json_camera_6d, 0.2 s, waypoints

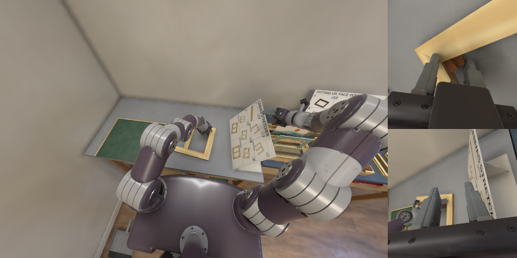R 400 -83 695, -28 -27 92, 86 35 36, 40. L 112 25 1012, 36 32 88, -77 63 9, 43. Base. Camera 877, 0 -56 -83
{"right": {"position": [0.400, -0.083, 0.695], "rotation": [0.423, -0.897, -0.130, 0.862, 0.354, 0.361], "gripper": 0.040}, "left": {"position": [0.112, 0.025, 1.012], "rotation": [0.521, 0.709, -0.476, -0.774, 0.627, 0.087], "gripper": 0.043}, "base": [0.000, 0.000, 0.000]}

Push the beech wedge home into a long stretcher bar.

{"right": {"position": [0.401, -0.083, 0.695], "rotation": [0.422, -0.897, -0.130, 0.863, 0.354, 0.361], "gripper": 0.040}, "left": {"position": [0.108, 0.027, 1.010], "rotation": [0.522, 0.709, -0.474, -0.771, 0.630, 0.093], "gripper": 0.042}, "base": [0.000, 0.000, 0.000]}
